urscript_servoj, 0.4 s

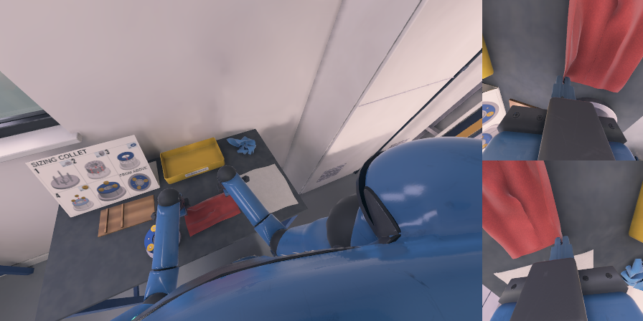R joints -16 4 97 -3 -91 -75, 483 -113 40, 17 0 -99, 99 0 17, 2. L joints -17 1 100 -3 -92 -73, 468 113 43, 18 0 -98, -98 -1 -18, 2. Torso joints 782. Base. Camera 97 -28 848, 54 -22 -81, -38 -92 0
servoj([-0.2765, 0.0662, 1.6952, -0.0494, -1.5964, -1.3033]) # right
rq_move(248) # right
servoj([-0.2887, 0.0243, 1.7505, -0.0539, -1.6044, -1.2819]) # left
rq_move(248) # left
set_torso([0.782])
set_base([0.000, 0.000, 0.0000])

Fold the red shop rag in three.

servoj([-0.3139, -0.0761, 1.8627, -0.0890, -1.5019, -1.2793]) # right
rq_move(254) # right
servoj([-0.3419, -0.1128, 1.9026, -0.1074, -1.5056, -1.2232]) # left
rq_move(255) # left
set_base([0.000, 0.000, -0.0003])
